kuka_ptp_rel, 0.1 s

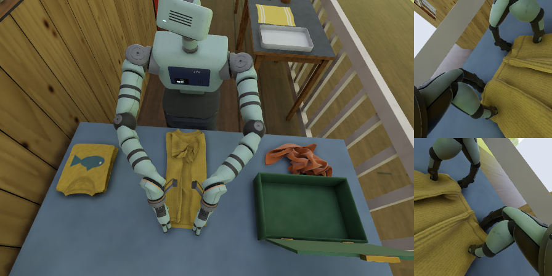R joints 83 21 -52 48 68 -66 41, 721 -40 814, 0 0 -100, 95 32 0, 44, tips 12 11 104, 18 67 105, 4 67 105. L joints 84 31 -62 54 76 -61 42, 723 93 815, 0 0 -100, -95 30 0, 43, tips 13 -11 104, 18 -67 105, 3 -67 105. Torso joints 170. Base. Camera 875 85 1697, -53 2 -85, -5 100 5

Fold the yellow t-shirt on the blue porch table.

R: PTP_REL {A1 -0.02, A2 0.08, A3 0.01, A4 0.19, A5 0.01, A6 -0.12, A7 0.12}
R: GRIP(39.5)
R: SET_thumb({thumb_x 0.6, thumb_y 4.9, thumb_z -0.1})
R: SET_index({index_x 0.1, index_y -3.0, index_z 0.0})
L: PTP_REL {A1 -0.12, A2 0.03, A3 -0.02, A4 0.06, A5 -0.10, A6 0.11, A7 0.00}
L: GRIP(38.4)
L: SET_thumb({thumb_x 0.3, thumb_y -5.4, thumb_z -0.5})
L: SET_index({index_x 0.1, index_y 3.4, index_z -0.5})
L: SET_middle({middle_x 0.0, middle_y 1.8, middle_z -0.5})
